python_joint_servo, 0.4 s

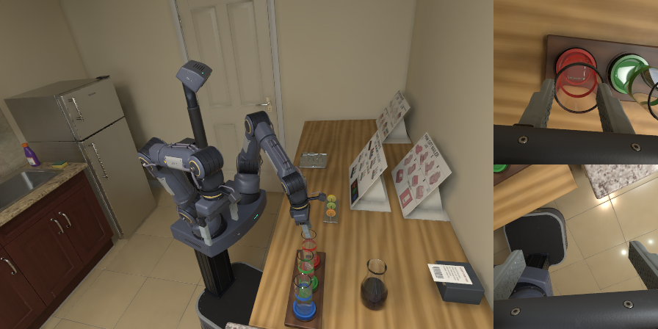R joints 0 6 -5 70 -20 101 -9, 403 -367 432, 0 0 -100, 0 -100 0, 110. L joints -49 48 -23 84 -12 55 59, 506 -25 192, 19 8 -98, 37 -93 0, 44. Torso joints 570. Base. Camera 908 -803 991, -57 67 -48, 80 59 -13
right.servo_j([0.005, 0.109, -0.080, 1.224, -0.345, 1.761, -0.160])
right.gripper.move(0.110)
left.servo_j([-0.851, 0.834, -0.403, 1.458, -0.209, 0.959, 1.031])
left.gripper.move(0.044)
torso.move(0.570)
base.move(0.000, 0.000, 0.000)

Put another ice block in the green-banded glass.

right.servo_j([0.005, 0.109, -0.080, 1.223, -0.345, 1.761, -0.161])
left.servo_j([-0.897, 0.642, -0.531, 1.686, -0.229, 0.925, 1.104])
left.gripper.move(0.040)
